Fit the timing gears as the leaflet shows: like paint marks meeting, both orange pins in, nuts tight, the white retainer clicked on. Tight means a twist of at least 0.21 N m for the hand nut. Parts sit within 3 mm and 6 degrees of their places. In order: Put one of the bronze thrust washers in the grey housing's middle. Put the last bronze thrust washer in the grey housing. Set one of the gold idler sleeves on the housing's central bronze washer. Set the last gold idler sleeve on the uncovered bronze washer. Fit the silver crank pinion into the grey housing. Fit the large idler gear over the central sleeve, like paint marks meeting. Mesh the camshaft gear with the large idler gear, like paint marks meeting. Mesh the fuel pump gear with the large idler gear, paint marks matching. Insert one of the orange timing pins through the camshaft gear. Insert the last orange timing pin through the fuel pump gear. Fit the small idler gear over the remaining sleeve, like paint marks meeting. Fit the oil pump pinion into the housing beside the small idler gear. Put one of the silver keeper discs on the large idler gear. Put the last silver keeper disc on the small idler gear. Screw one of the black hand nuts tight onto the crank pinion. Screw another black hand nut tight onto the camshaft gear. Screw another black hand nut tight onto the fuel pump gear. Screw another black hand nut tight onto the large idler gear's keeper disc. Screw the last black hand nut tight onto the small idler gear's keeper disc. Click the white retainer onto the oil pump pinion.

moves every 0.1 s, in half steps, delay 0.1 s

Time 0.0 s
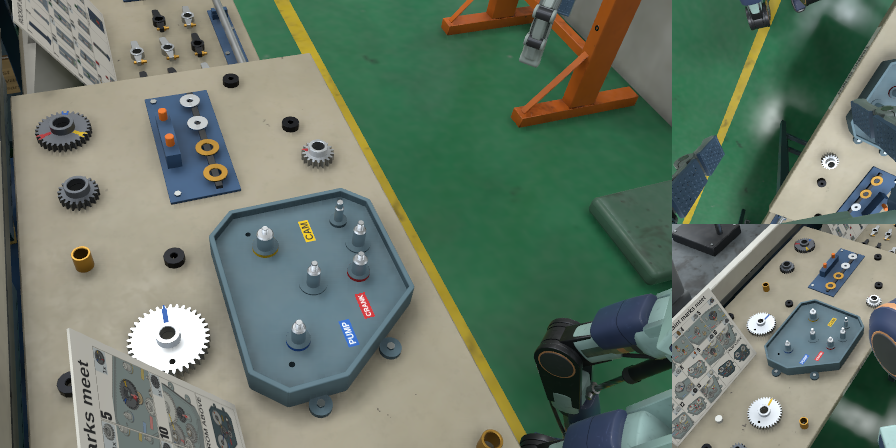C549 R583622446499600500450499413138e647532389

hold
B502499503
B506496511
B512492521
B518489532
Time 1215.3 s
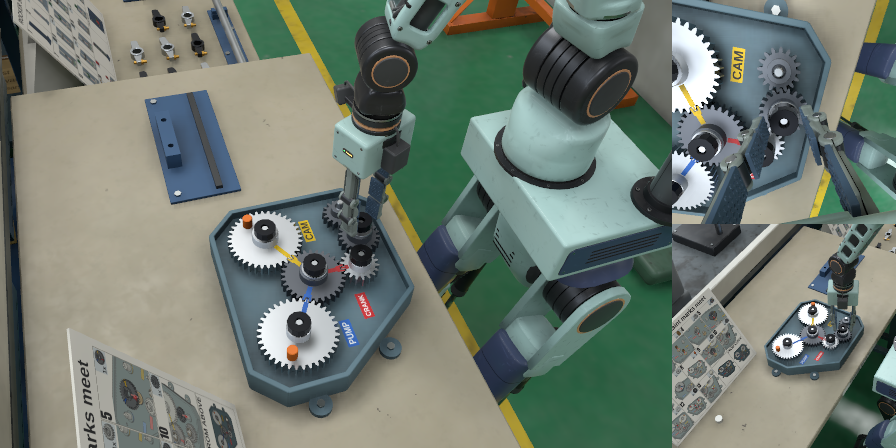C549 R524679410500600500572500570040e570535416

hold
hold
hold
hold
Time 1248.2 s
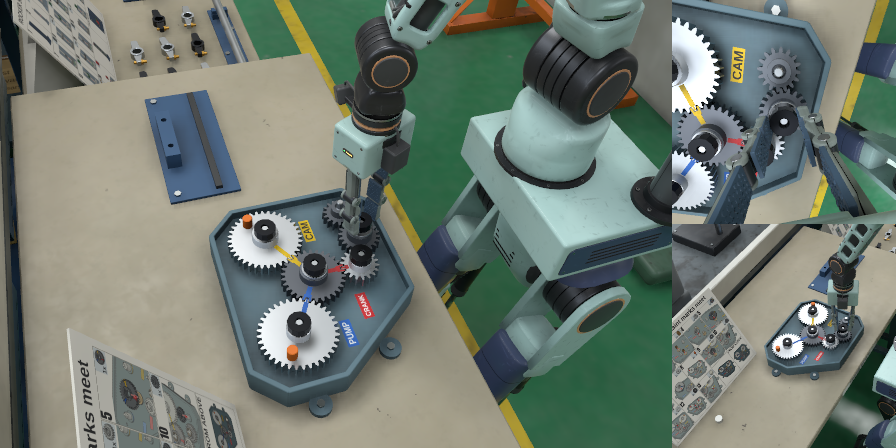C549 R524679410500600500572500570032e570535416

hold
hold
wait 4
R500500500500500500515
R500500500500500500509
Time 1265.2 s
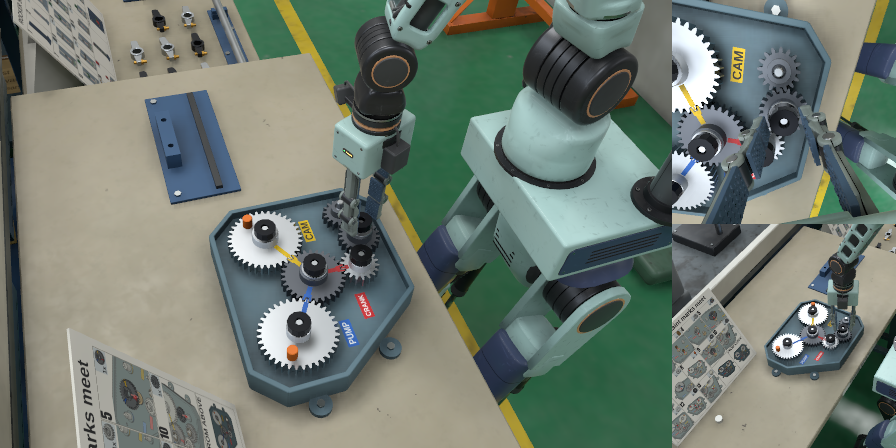C549 R524679410500600500572500570035e570535416

hold
hold
hold
hold
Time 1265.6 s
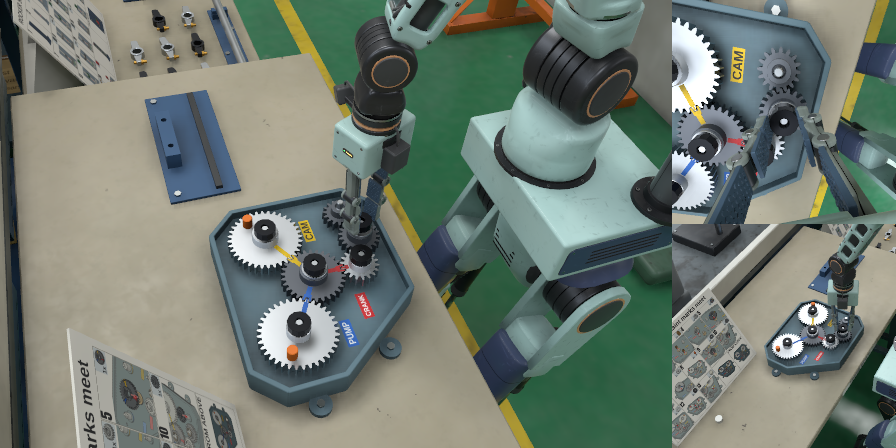C549 R524679410500600500572500570031e570535416

hold
hold
hold
R500500500500500500514
R500500500500500500509
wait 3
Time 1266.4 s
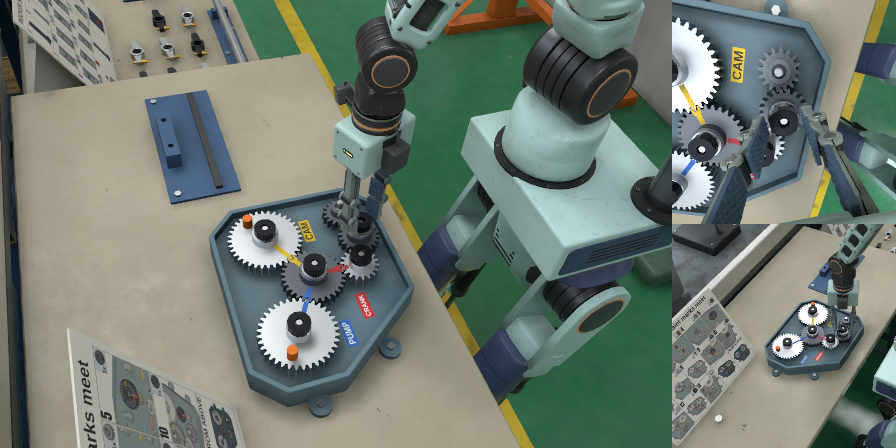C549 R524679410500600500572500570041e570535416

hold
hold
hold
R500500500500500500478
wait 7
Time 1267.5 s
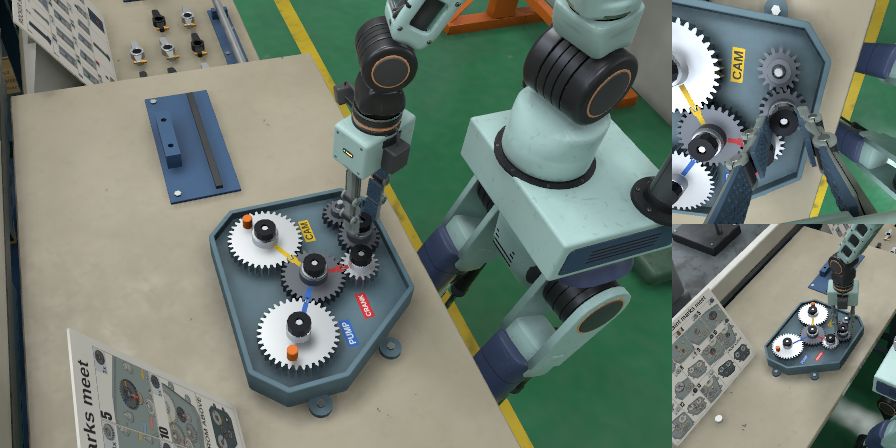C549 R524679410500600500572500570032e570535416

hold
hold
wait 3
R500500500500500500514
R500500500500500500509
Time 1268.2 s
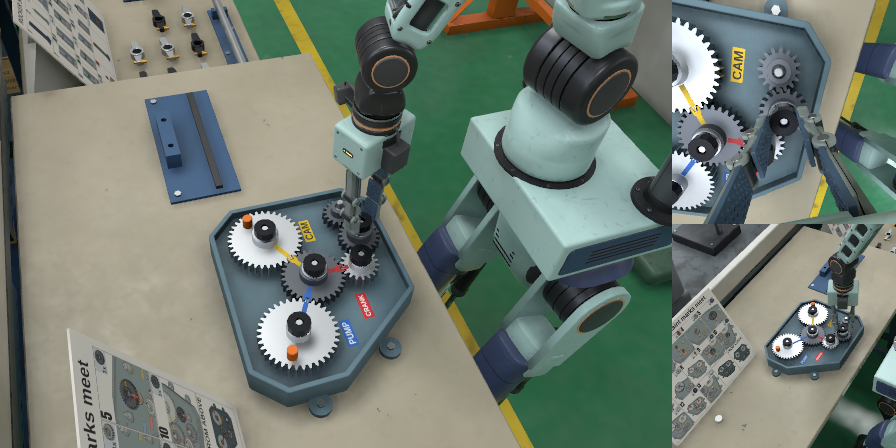C549 R524679410500600500572500570031e570535416

hold
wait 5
R500500500500500500478
hold
hold
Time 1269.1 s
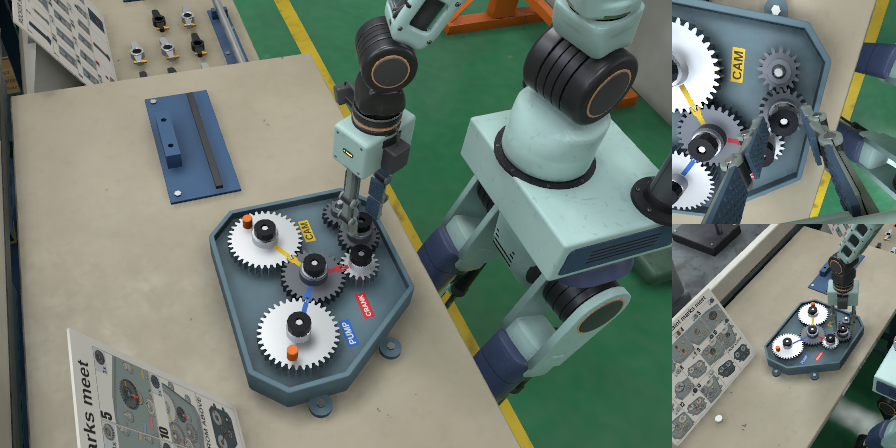C549 R524679410500600500572500570040e570535416

hold
hold
hold
hold
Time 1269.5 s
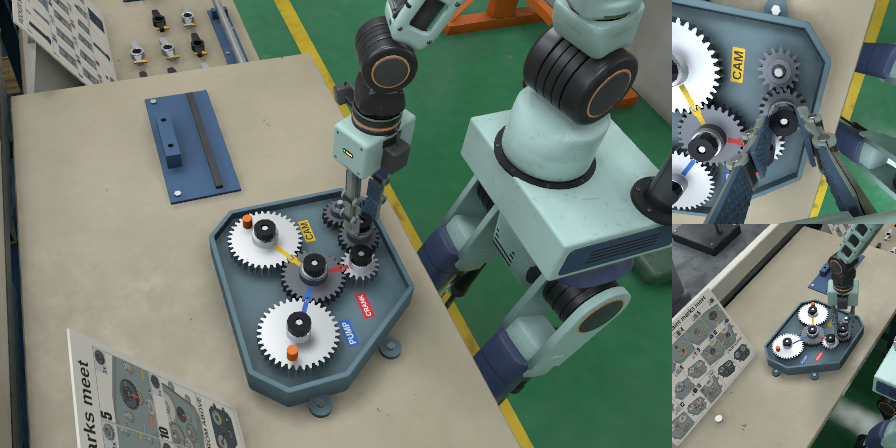C549 R524679410500600500572500570032e570535416

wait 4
R500500500500500500514
R500500500500500500509
hold
hold
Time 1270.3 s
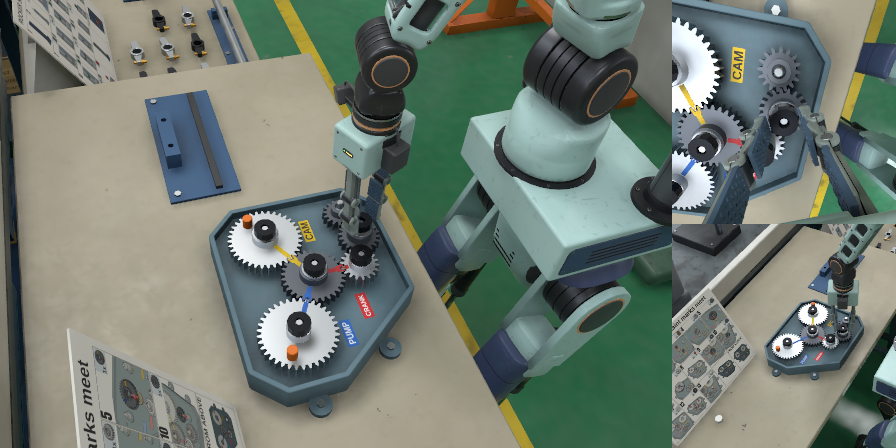C549 R524679410500600500572500570042e570535416

hold
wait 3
R500500500500500500478
hold
hold
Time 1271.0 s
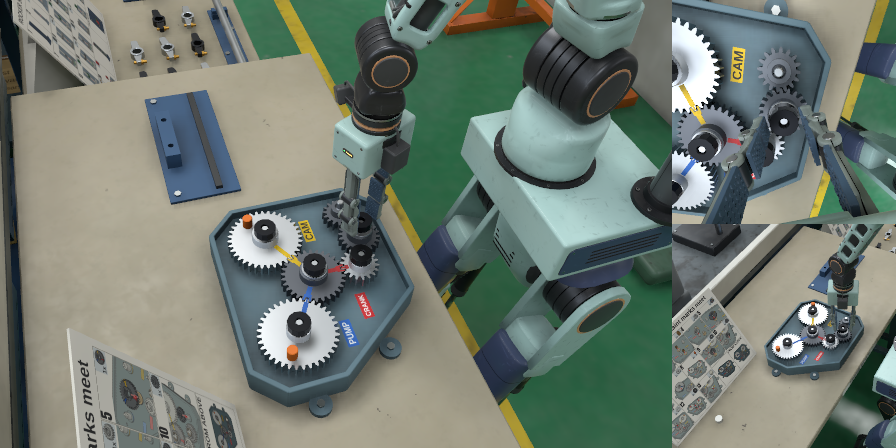C549 R524679410500600500572500570035e570535416

hold
hold
hold
hold
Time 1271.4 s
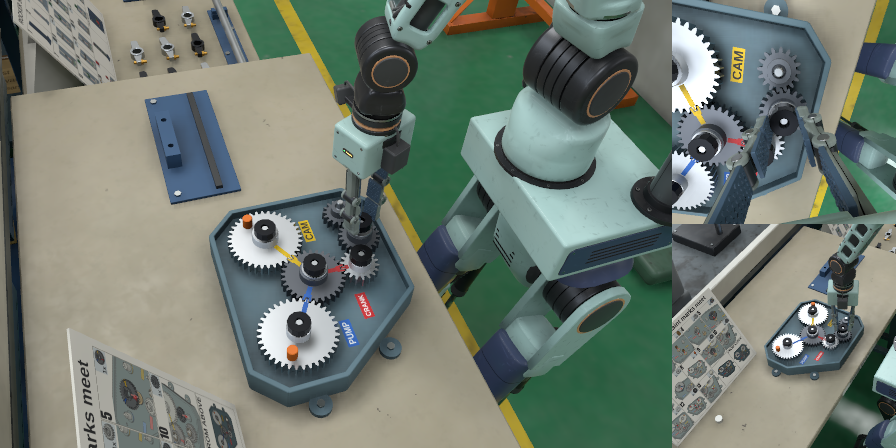C549 R524679410500600500572500570031e570535416

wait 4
R500500500500500500515
R500500500500500500509
hold
hold
hold
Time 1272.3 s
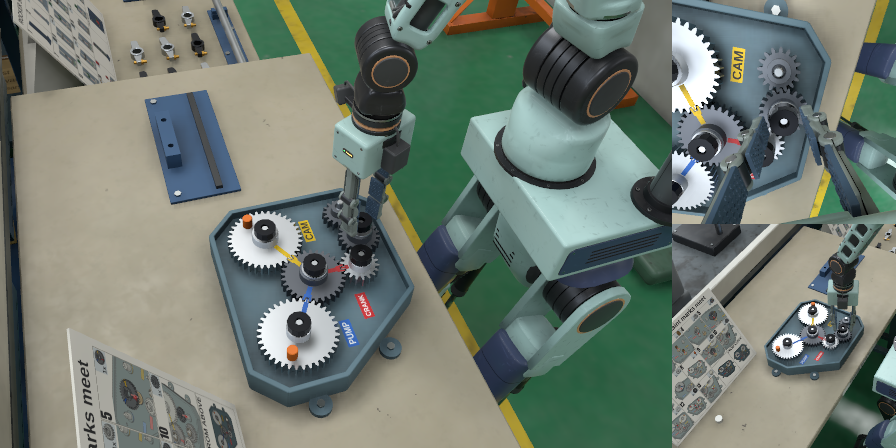C549 R524679410500600500572500570041e570535416

hold
hold
hold
R500500500500500500478
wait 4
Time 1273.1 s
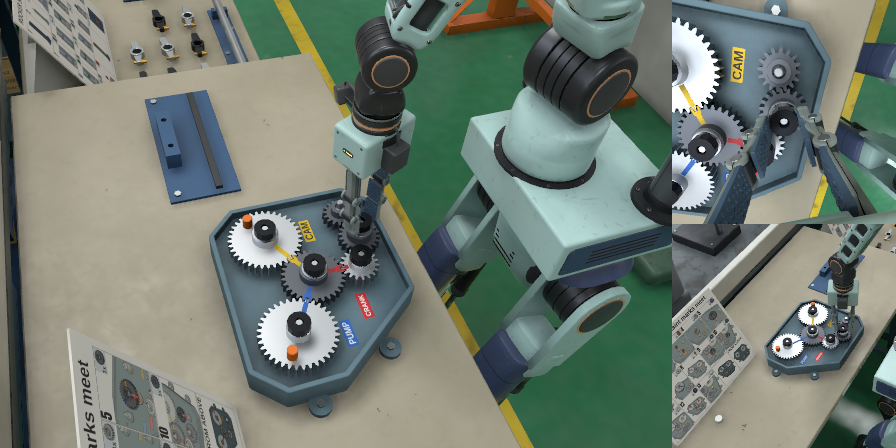C549 R524679410500600500572500570032e570535416

hold
hold
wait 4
R500500500500500500514
R500500500500500500509
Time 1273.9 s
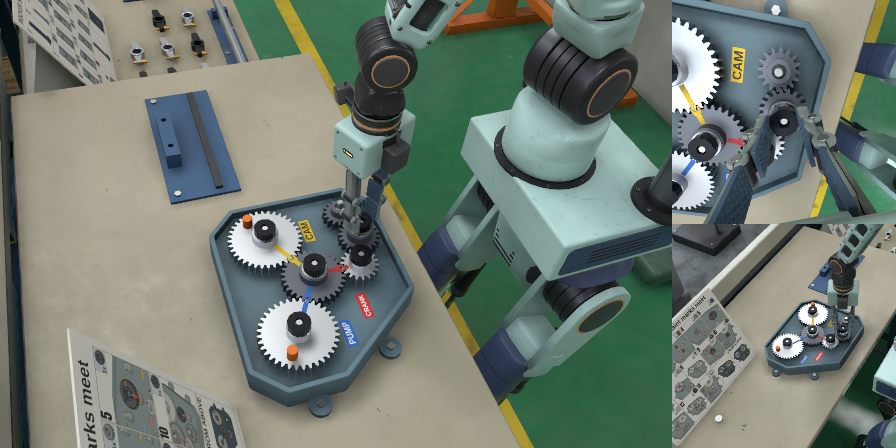C549 R524679410500600500572500570031e570535416

hold
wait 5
R500500500500500500478
hold
hold
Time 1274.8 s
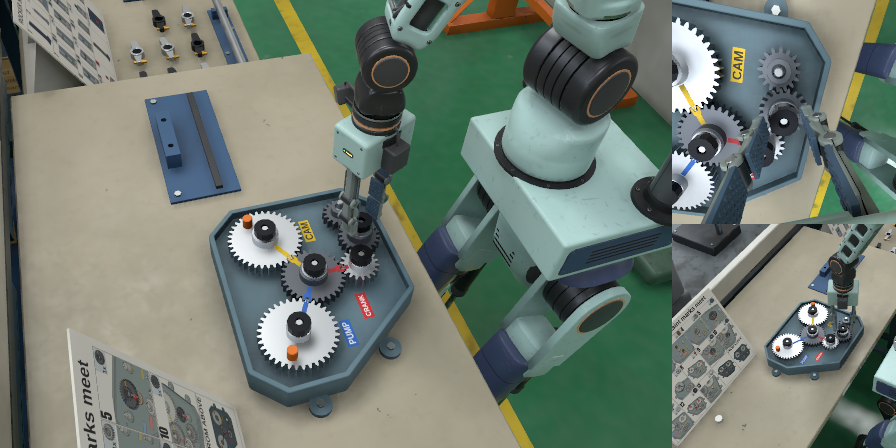C549 R524679410500600500572500570040e570535416

hold
hold
hold
hold
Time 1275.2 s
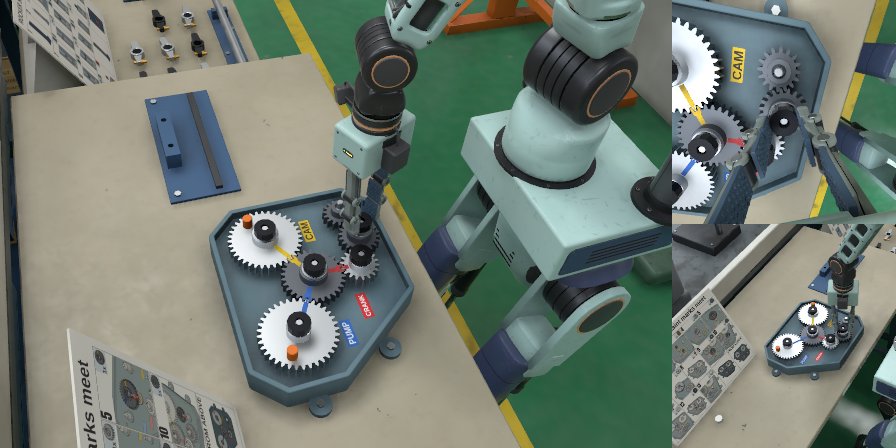C549 R524679410500600500572500570031e570535416

hold
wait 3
R500500500500500500514
R500500500500500500509
hold
